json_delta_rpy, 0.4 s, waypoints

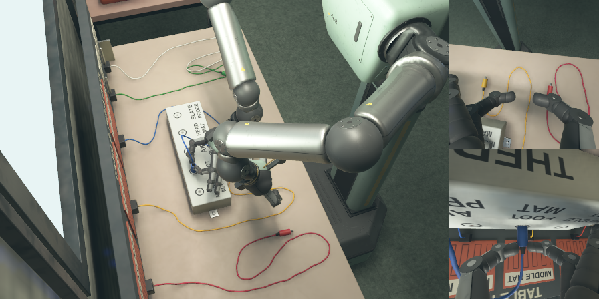R 592 66 83, 82 17 -55, -23 97 -4, 10, tips 0 -16 129, 23 103 128, 0 12 131, -23 103 128. L 412 242 149, -53 -9 -84, -2 100 -9, 25, tips 0 22 129, 23 -103 129, 0 -21 131, -23 -103 129. Base. Camera 730 797 1225, -18 -54 -82, -95 32 -1

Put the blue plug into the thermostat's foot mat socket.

{"right": {"position": {"x": -2.5, "y": -1.2, "z": -12.0}, "rotation": {"roll": -0.1, "pitch": 0.4, "yaw": 0.1}, "grip": 0.00, "thumb": {"thumb_x": 0.0, "thumb_y": 8.0, "thumb_z": -3.8}, "index": {"index_x": 0.0, "index_y": 0.2, "index_z": 0.4}, "middle": {"middle_x": 0.0, "middle_y": -12.5, "middle_z": -6.5}, "ring": {"ring_x": 0.0, "ring_y": -0.3, "ring_z": 0.3}}, "left": {"position": {"x": 0.6, "y": -0.1, "z": -0.3}, "rotation": {"roll": 0.1, "pitch": 0.1, "yaw": 0.0}, "thumb": {"thumb_x": 0.0, "thumb_y": -0.4, "thumb_z": 0.2}, "index": {"index_x": 0.0, "index_y": -0.1, "index_z": -0.1}, "middle": {"middle_x": 0.0, "middle_y": 0.4, "middle_z": 0.1}, "ring": {"ring_x": 0.0, "ring_y": -0.1, "ring_z": -0.1}}, "base": {"forward": -0.5, "left": 0.1, "turn_left": 0.0}}
